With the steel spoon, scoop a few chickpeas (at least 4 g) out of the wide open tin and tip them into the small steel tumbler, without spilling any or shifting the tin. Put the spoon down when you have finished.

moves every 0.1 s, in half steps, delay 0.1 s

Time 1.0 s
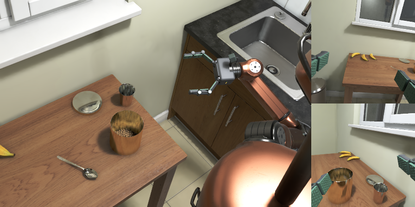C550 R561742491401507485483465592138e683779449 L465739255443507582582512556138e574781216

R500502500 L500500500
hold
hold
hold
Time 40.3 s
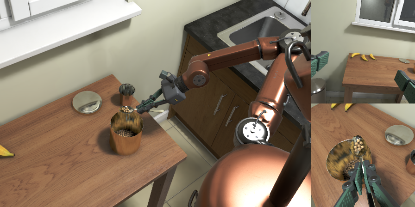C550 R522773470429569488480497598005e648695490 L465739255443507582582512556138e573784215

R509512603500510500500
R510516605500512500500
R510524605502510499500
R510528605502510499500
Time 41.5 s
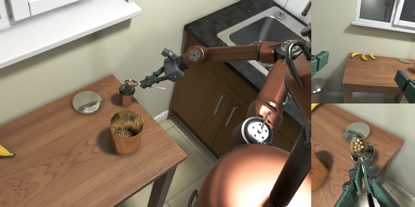C550 R525783511428570497493497600005e651706491 L465739255443507582582512556138e573784215

hold
hold
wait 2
R500498500500500496500
R502498499502500490500
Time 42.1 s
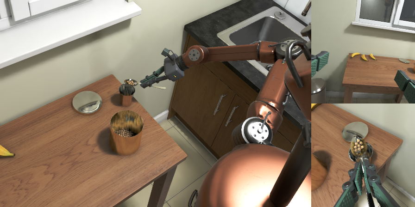C550 R525783511429570498493497600005e651706492 L465739255443507582582512556138e573784215

R499498498507500482500
R498498496511498471500
R498498496514498463500
R497500497516498458500
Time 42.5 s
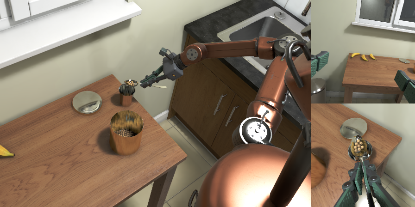C550 R525782511437578500492493599005e644699493 L465739255443507582582512556138e573784215

R495498498518498457500
R494496501521498458500
R492494501523496459500
R492492501527492462500
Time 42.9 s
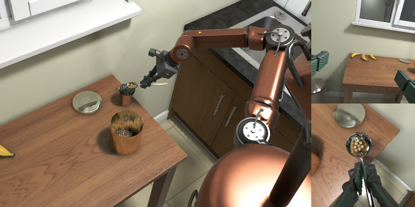C550 R524782510457590508488486598005e633696496 L465739255443507582582512556138e573784215

R491490500529490463500
R489490500529490463500
R488490497529488463500
R486488498529486463500
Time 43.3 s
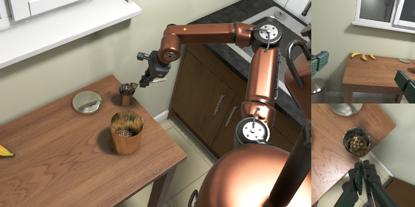C550 R522781510476595521478474594005e621697500 L465739255443507582582512556138e573784215

R483488497528484464500
R483486497526484464500
R481488497523482463500
R479488498522480462500
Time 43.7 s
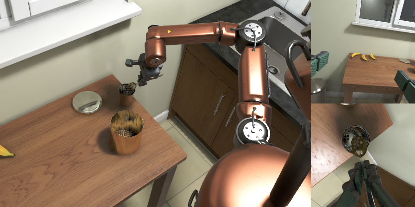C550 R520779510491594533466466588005e610699501 L465739255443507582582512556138e573784215

R477488497522480462500
R478488495520480462500
R478490495519482465500e412508489
R481492496518482468500e419504486
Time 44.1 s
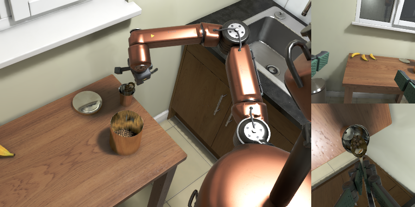C550 R516778509507590544449465579005e595702501 L465739255443507582582512556138e573784215

R485494496515486474500
R489496496512490482500
R495498498
hold
